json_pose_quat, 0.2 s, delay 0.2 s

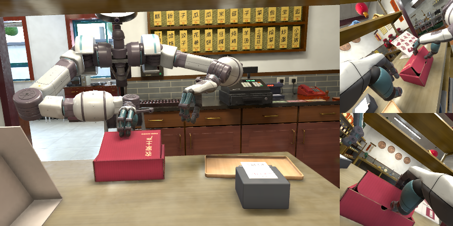R 678 9 119, 65 -14 -75, 73 -16 67, 44, tips 21 30 152, 30 93 155, 6 94 155. L 709 250 179, 20 -27 -94, -57 75 -34, 30, tips 21 -33 153, 30 -83 155, 6 -83 154. Base. Camera 1620 1 386, -96 18 -19, 19 98 -4
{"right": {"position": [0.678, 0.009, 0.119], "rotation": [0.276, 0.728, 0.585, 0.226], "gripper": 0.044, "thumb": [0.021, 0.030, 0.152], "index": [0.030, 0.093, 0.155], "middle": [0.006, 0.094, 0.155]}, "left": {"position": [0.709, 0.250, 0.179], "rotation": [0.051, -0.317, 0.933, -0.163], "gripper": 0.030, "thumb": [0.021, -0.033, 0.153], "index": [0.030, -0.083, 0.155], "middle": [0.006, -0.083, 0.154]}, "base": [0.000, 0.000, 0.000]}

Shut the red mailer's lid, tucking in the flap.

{"right": {"position": [0.687, 0.010, 0.114], "rotation": [0.213, 0.741, 0.610, 0.180], "gripper": 0.028, "thumb": [0.022, 0.031, 0.152], "index": [0.030, 0.085, 0.154], "middle": [0.006, 0.088, 0.154]}, "left": {"position": [0.710, 0.251, 0.179], "thumb": [0.022, -0.032, 0.153]}}
